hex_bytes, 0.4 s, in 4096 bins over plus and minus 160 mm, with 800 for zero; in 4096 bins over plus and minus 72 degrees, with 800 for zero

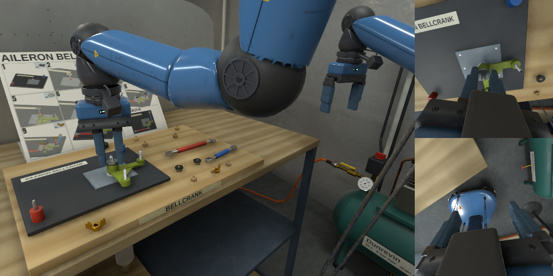R 386 177 706, 0 100 0, 94 0 35, 94. L -198 238 475, 0 100 0, 94 0 34, 24. Camera 308, 1 37 93, 100 -2 0

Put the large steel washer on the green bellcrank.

800800800800800800000801801814809808800A3E
